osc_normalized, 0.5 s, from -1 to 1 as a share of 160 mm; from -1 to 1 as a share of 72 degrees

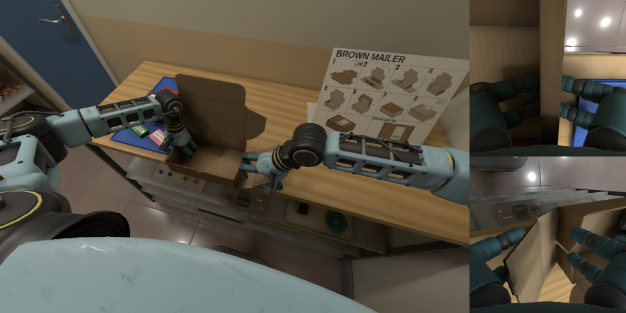R 362 30 937, 1 41 -91, 2 91 41, 48, tips 19 -32 116, 19 32 115, -19 32 116, -19 -33 116. L 408 317 858, -21 -1 -98, 0 100 0, 5, tips 19 12 107, 19 -10 107, -19 -10 106, -19 11 107. Base. Head 17 57. Camera 114 18 1427, 52 16 -84, 29 -96 0

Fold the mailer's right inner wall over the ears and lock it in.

[0.094, 0.564, 0.104, -0.030, -0.004, 0.001, 0.15, 0.000, 0.000, 0.000, 0.000, 0.000, 0.000, 0.000, 0.000, 0.000, 0.000, 0.000, 0.000, 0.001, 0.002, -0.001, 0.000, 0.000, 0.000, 1.00, 0.000, 0.000, 0.000, 0.000, 0.000, 0.000, 0.000, 0.000, 0.000, 0.000, 0.000, 0.000, 0.000, 0.000, 0.000, 0.000, 0.000]
